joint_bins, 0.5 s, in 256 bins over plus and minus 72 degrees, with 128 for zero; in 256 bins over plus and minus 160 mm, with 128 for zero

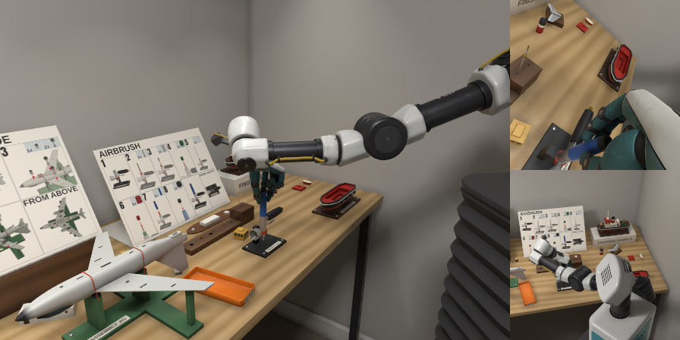R joints 62 -1 28 -31 -111 123, 571 -314 154, 0 0 -100, -61 -79 0, 11, tips 15 31 124, 24 55 125, 6 59 125, -10 40 66, -21 39 59. Torso joints 399. Base. Camera 641 625 538, -5 -95 -31, -100 5 0

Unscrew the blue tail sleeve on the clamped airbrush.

109 126 164 114 133 89 0 128 132 127 128 126 128 128 126 127 128 128 125 128 128 125 128 128 128 128
